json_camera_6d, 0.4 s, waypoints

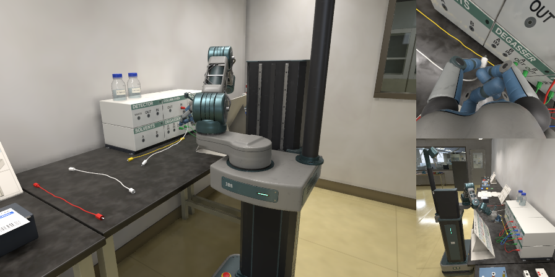R -126 -84 1426, -65 64 41, 54 1 84, 0, tips 0 -26 160, 4 0 151, 0 -13 138, 23 0 98. Base. Camera 1250, -2 -96 -29
{"arm": {"position": [-0.126, -0.084, 1.426], "rotation": [-0.534, -0.767, 0.354, 0.541, 0.011, 0.841], "gripper": 0.000, "thumb": [0.000, -0.026, 0.160], "index": [0.004, 0.000, 0.151], "middle": [0.000, -0.013, 0.138], "ring": [0.023, 0.000, 0.098]}, "base": [0.000, 0.000, 0.000]}

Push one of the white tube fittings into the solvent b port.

{"arm": {"position": [-0.193, -0.038, 1.399], "rotation": [-0.525, -0.772, 0.359, 0.556, 0.008, 0.831], "gripper": 0.000, "thumb": [0.000, 0.004, 0.145], "index": [-0.009, 0.000, 0.140], "middle": [0.000, -0.006, 0.144], "ring": [0.023, 0.000, 0.098]}, "base": [0.000, 0.000, 0.000]}
